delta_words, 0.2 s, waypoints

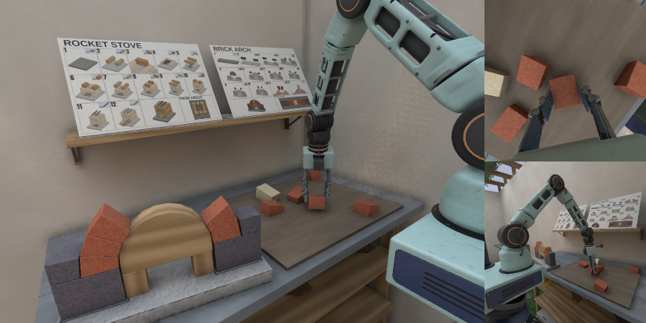R 245 382 843, 4 99 16, 98 -1 -19, 55. Base. Camera 1222, -1 27 96, 100 5 0

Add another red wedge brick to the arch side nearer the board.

R left 5 up 33 near 9 tipnear 1 ccw 2 close 9 B500500500
